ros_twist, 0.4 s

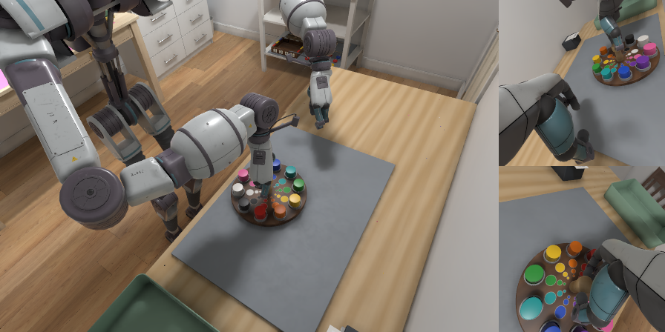R 590 -2 77, -12 27 -95, 36 -88 -30, 19, tips 23 31 133, 25 85 135, 9 56 79. L 614 285 118, 0 0 -100, -65 76 0, 28, tips 24 -25 133, 25 -91 135, 9 -55 92. Base. Camera 930 -486 846, -42 50 -76, 82 56 -8

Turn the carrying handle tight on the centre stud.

right_twist: {linear: {x: 0.000, y: -0.007, z: 0.000}, angular: {x: 0.00, y: 0.01, z: 1.94}}
right_gripper: {position: 0.023}
right_thumb: {thumb_x: 0.000, thumb_y: -0.001, thumb_z: -0.001}
right_index: {index_x: 0.000, index_y: 0.000, index_z: 0.000}
right_middle: {middle_x: 0.000, middle_y: 0.000, middle_z: 0.000}
left_twist: {linear: {x: 0.000, y: 0.000, z: 0.000}, angular: {x: 0.00, y: 0.00, z: 0.00}}
left_gripper: {position: 0.028}
left_thumb: {thumb_x: 0.000, thumb_y: 0.000, thumb_z: 0.000}
left_index: {index_x: 0.000, index_y: 0.000, index_z: 0.000}
left_middle: {middle_x: 0.000, middle_y: 0.000, middle_z: 0.000}
cmd_vel: {linear: {x: 0.000, y: 0.000}, angular: {z: 0.000}}
